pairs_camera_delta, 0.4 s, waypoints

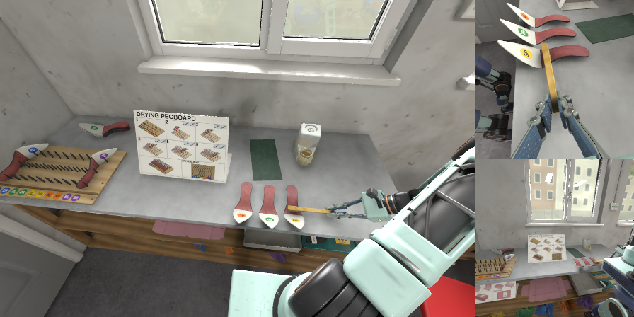R 377 213 775, -69 31 66, 10 -86 50, 13. Base. Head 6 49. Camera 758, 0 -66 -75

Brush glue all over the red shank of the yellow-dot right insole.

position x=+7 y=-52 z=+30 rotation rx=-12.4 ry=-1.2 rz=+0.7 grip=-4 | base forward=+0 left=+0 turn_left=+0.0 | head pan=-0.2 tilt=-0.1
